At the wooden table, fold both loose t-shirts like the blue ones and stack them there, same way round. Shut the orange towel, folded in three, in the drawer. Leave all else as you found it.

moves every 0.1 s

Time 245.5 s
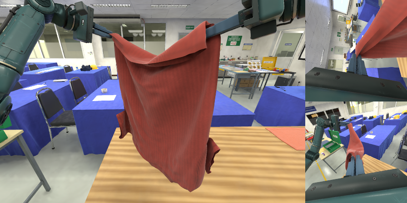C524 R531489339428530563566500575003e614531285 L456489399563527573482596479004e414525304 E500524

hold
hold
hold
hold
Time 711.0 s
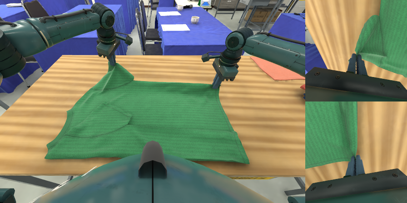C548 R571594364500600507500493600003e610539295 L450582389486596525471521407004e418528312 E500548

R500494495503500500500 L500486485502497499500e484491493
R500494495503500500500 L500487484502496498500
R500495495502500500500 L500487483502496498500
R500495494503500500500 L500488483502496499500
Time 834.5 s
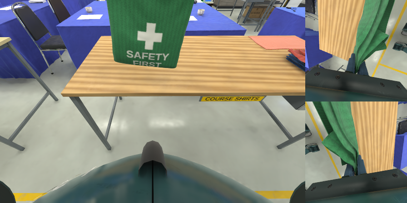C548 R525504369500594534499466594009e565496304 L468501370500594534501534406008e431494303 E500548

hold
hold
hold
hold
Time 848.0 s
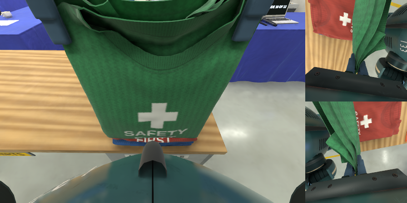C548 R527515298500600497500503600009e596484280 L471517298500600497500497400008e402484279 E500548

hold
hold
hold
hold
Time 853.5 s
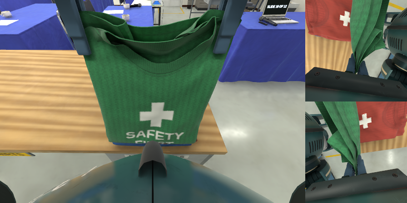C548 R527525309500599487500513599009e595490287 L471526309500599487499487401008e403489286 E500548

R500510518498499500500e495504508 L501509519498500499500
R500511518497500500500 L500510519498500500500
R500512518497500500500 L500511518497500500500
R500512517497500500500 L501512518497500500500
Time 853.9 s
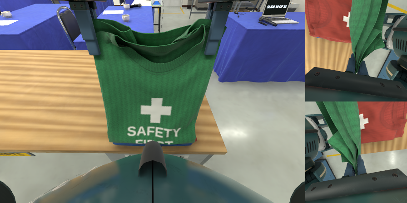C548 R527530317500599483500517599009e593493291 L471531317500599483499483401008e405492290 E500548

R500512516497500500500 L501513517497500500500
R501513516497500500500 L500513516497500500500
R500515516497500500500 L500514516497500500500
R500516515497500500500 L500515516497500500500
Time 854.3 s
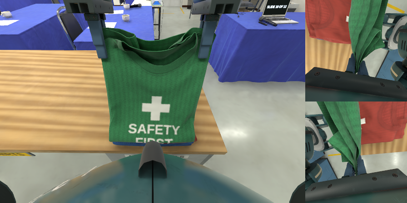C548 R527535323500598479500521598009e590497296 L471537323500598479499479402008e408496295 E500548

R500516515497500500500e494507508 L500516515497500500500e506506508
R500516515497500500500e494506507 L501516515497500500500
R500516514497500500500 L501515515497500500500
R500516514497500500500 L500516515497499500500
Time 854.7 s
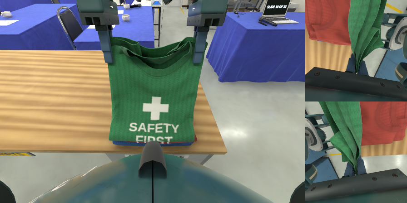C548 R527543331500596474500526596009e588500300 L471545331500596473499473404008e411500299 E500548

R500516515497500500500 L500516515497500500500
R500516515497500500500 L500516514497500500500
R500516514497500500500 L501516514497500500500
R500516514497500500500 L501516515497500500500
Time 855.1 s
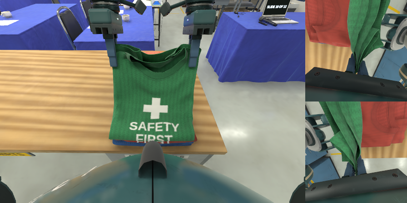C548 R527550337500595469500531595009e584505304 L471552337500595469499469405008e414505304 E500548

R500517514497500500500 L500516515497500500500
R500517513497500500500 L500517514497500499500
R500516513497500500500 L500517513497500499500e509509507
R500517513497500500500 L500517513497500500500
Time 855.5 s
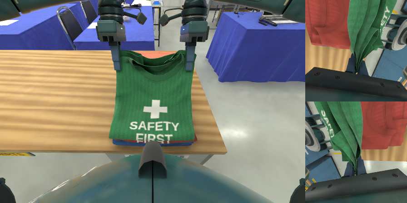C548 R527558343500593464500536593009e580510308 L471560343500593464499464407008e418510307 E500548

R500517513497500500500e489509506 L501516513497500500500
R500517513497500500500e488509506 L500517513497500500500
R500518512497500500500e487511507 L500518513498500500500
R500518512497500500500 L501518513498500500500
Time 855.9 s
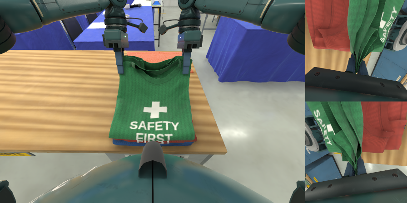C548 R527566349500592460500540592009e574515311 L471567349500592460499460408008e424515311 E500548

R500518512497500500500 L501518512497500500500
R500518511497500500500 L500519512497500500500
R500519511497500500500 L500519512497500500500
R500519511498500500500 L500519510497500500500
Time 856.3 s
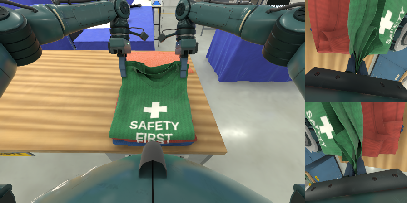C548 R527574354500590456500544590009e568522314 L471576354500590455499455410008e431522314 E500548

R500519509498500500500 L500520509497500500500
R500518508497500500500 L500519509
R500512505 L501511506499500500500
hold
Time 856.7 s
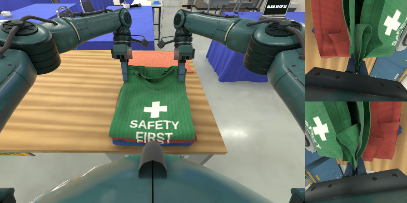C548 R527580357500588453500547588009e561528316 L471582357500588453499453412008e437528315 E500548

L500500499
hold
hold
hold
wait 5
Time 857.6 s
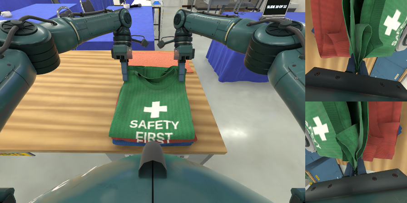C548 R527580357500588453500547588009e562528316 L471582357500588453499453412008e437528315 E500548

R500502502 L500502502
R500504503 L500504504
R500505503 L500505504
R501504504 L500504504500499501500
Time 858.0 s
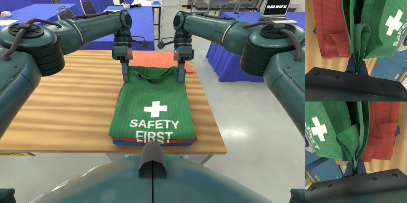C548 R527581358500588453500547588009e560529316 L471583358500588453499453412008e439529316 E500548

R500504504500501500500 L500504504
R500504503 L500504503
hold
L499501501
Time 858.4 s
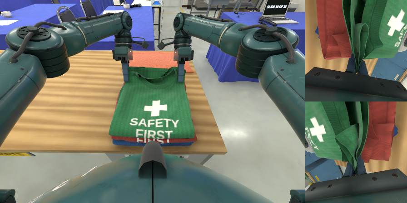C548 R527583359499588453501547588009e558531316 L471584359500588453500453412008e441530316 E500548

hold
hold
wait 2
R500501502500500500496 L500500501
R500501503500500500506 L500501502500500500507
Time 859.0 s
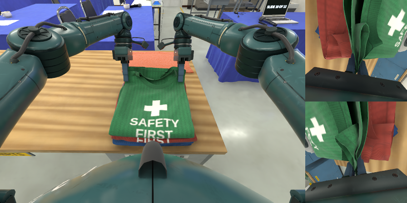C548 R527583360499588453501547588008e557531316 L471584359500588453500453412008e441530316 E500548

R500501503 L500501503
R500501502500499500515 L501501503500500499508
R500501502
R500501503500500500508 L500500502500500500507
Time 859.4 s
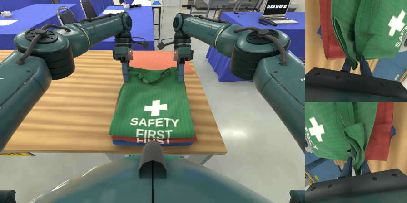C548 R528583361500588453500547588023e555532316 L471585360500588453500453412023e444531316 E500548

R499500503 L500500503
R499500502 L500501503
hold
R500501501
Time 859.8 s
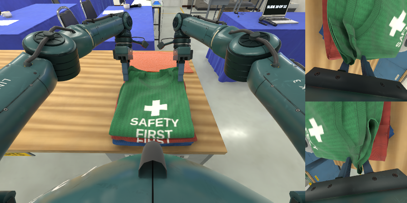C548 R527584361500588453500547588031e552533316 L471585361500588453500453412030e447532316 E500548

hold
R500500500
hold
hold
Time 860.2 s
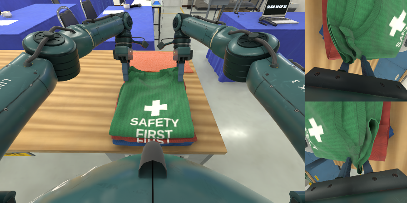C548 R527584362500588453500547588031e551533316 L471585361500588453500453412030e447532316 E500548

hold
hold
R501500505505500500500 L500499505505500500500
R501499510509500500500 L500498510509500500500
R500497511511500500500 L500497512511500500500
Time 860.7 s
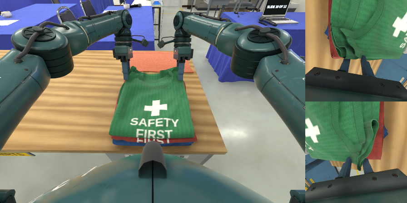C548 R528583364500592461500539592031e555531316 L471585364500592461500461408030e443530316 E500548

R499497511511500500500 L501497511511500500500e485485498
R501496512511500500500e514486498 L500496511512500500500
R501495512511500500500e514485496 L500495512512500500500
R500494512511500500500 L500494512511500499500
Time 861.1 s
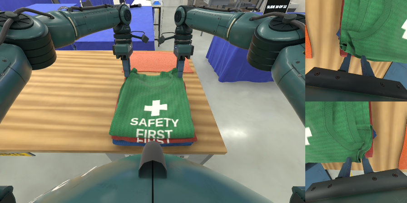C548 R528581370500597477500523597031e562525315 L471583369500597478499478403030e437524315 E500548

R500494512511500500500 L500493512511500500500
R500492509511500500500 L500492508510499500500
R500491504510500500500 L500491504509499500500
R500489501508500500500 L499489501508500500500
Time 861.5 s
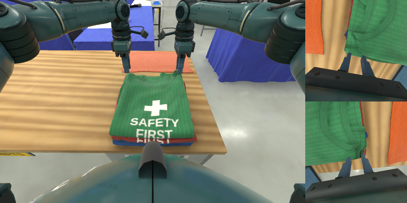C548 R527578373500600493500507600031e568520314 L471579372500600492500492400030e431520314 E500548

R500488500507500500500 L500487500507500500500
R500486500506500500500 L500486499506500500500
R501484499506500500500 L500484499506500500500
R500483499506500500500e510485492 L500483499507500500500
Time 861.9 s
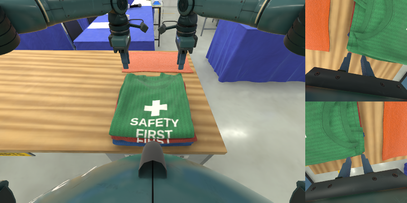C548 R528571372500600502500498600031e573515311 L471572372500600502500502400030e426515311 E500548

R500483499506500500500e508485493 L500483499506500500500
R500489499504500500500 L500489498503500500500
hold
hold
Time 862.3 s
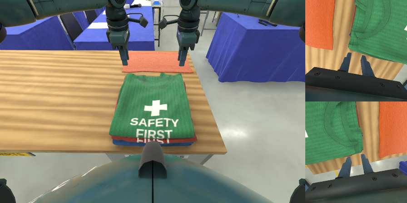C548 R528567372500600507500493600031e575511310 L471569372500600507500507400030e423511309 E500548

hold
L500500500
B496498500
B488494500
B478489500
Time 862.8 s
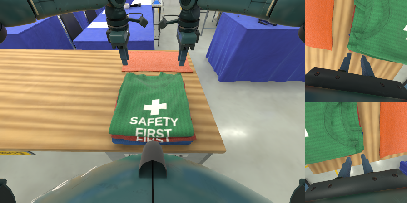C548 R528567372500600507500493600031e576511309 L471569372500600506500506400030e424511309 E500548

B470485500
B463482500
B456479499
B450476499
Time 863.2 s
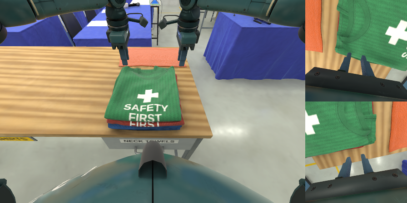C548 R528567372500600507500493600031e575511309 L471569372500600506500506400030e424511309 E500548

B446473500
B443471500
B441470499
B439470499
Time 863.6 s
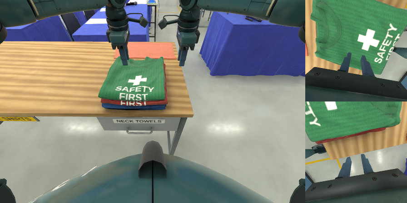C548 R528567372500600507500493600031e577511306 L471569372500600507500507400030e425511306 E500548

B439470500
B441471500
B445473499
B449475499
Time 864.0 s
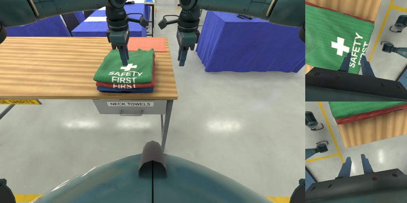C548 R528567372500600507500493600031e577511307 L471569372500600507500507400030e425511307 E500548

B453477500
B459480500
B467483500
B475487500
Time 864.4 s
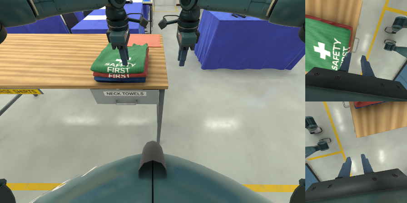C548 R528567372500600507500493600031e575511310 L471569372500600507500507400030e423511310 E500548

B483491500
B491496499
hold
hold
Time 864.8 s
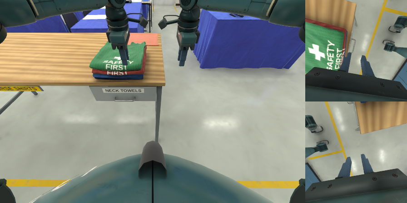C548 R528567372500600507500493600031e575511310 L471569372500600507500507400030e423511310 E500548

hold
hold
hold
hold
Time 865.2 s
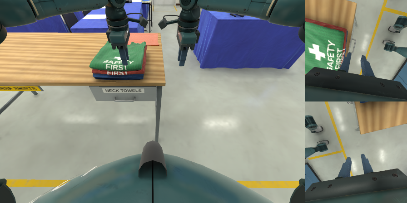C548 R528567372500600507500493600031e575511310 L471569372500600507500507400030e423511310 E500548

R500500493 L495510491507500500500
R501501486499500500500 L491519481514499501503
R501500483 L489522476516499500500
R501501483499500500503 L491523478515500500500
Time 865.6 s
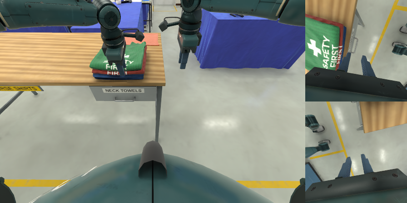C548 R528567366500600506500494600031e579510308 L468576364500597526500526403033e411510305 E500548

R501501483 L491525481515500500500
R501501482 L491525483516500500500
R501501482499499500500 L492525487516500500500e486502492
R501501482 L492525491515499500500e490506496
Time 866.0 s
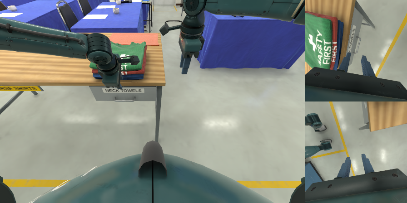C548 R528568359500600506499494600034e584509306 L464587357500588548500548412033e402511300 E500548

R501501482499500500500 L492526495515499500500
R501501481e508494494 L491527498516500500500
R501501481499500500500e508494493 L492527500516500500500e492528503
R501501481498500500503 L492528501516500500503e489539502
